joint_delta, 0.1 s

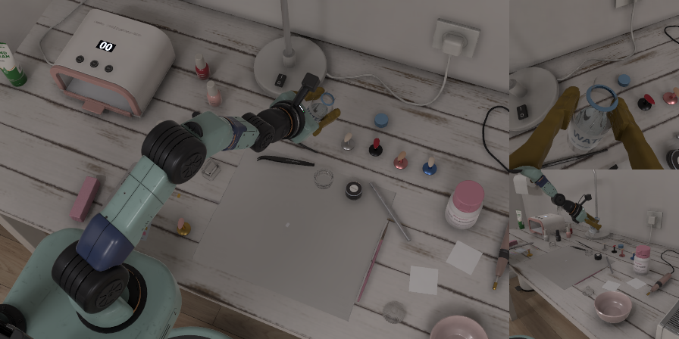R joints 18 57 84 -2 -15 -157, 562 -164 877, 76 -24 -60, -49 -82 -29, 36. Torso joints 698. Camera -107 -444 1995, 39 27 -88, 41 -91 -10

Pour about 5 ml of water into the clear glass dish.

R506476522541572518497
